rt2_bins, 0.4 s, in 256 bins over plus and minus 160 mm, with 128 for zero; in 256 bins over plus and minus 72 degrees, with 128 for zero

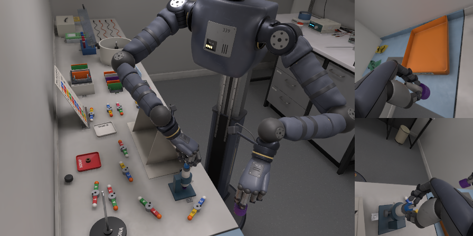R 406 86 158, 0 0 -100, -39 92 0, 22, tips 15 28 124, 24 65 126, 6 66 125, -9 39 63, -21 38 57. L 504 349 237, 0 0 -100, -99 -17 0, 10, tips 16 -33 124, 24 -57 125, 6 -58 124, -10 -43 56, -22 -42 51. Base. Camera 1081 496 902, -68 -47 -57, -60 80 6

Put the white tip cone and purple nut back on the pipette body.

0 128 129 129 128 128 128 200 128 130 128 128 126 128 128 126 128 128 128 129 128 128 130 128 128 128 128 128 128 255 127 128 128 128 128 128 128 128 128 128 128 128 128 128 128 128 128 128
